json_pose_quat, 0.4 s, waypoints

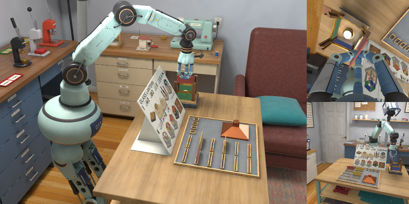R 501 291 1049, -1 4 -100, 0 -100 -4, 1, tips 0 -10 147, 6 5 146, -6 5 146. Base. Camera 732 -1347 1780, -22 85 -48, 97 24 0
{"arm": {"position": [0.501, 0.291, 1.049], "rotation": [0.021, -1.000, -0.002, 0.005], "gripper": 0.001, "thumb": [0.000, -0.010, 0.147], "index": [0.006, 0.005, 0.146], "middle": [-0.006, 0.005, 0.146]}, "base": [0.000, 0.000, 0.000]}

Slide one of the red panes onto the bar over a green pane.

{"arm": {"position": [0.500, 0.290, 1.030], "rotation": [0.033, -0.999, -0.007, 0.007], "gripper": 0.000, "thumb": [0.001, 0.001, 0.141], "index": [-0.002, -0.004, 0.141], "middle": [0.000, -0.002, 0.141]}}
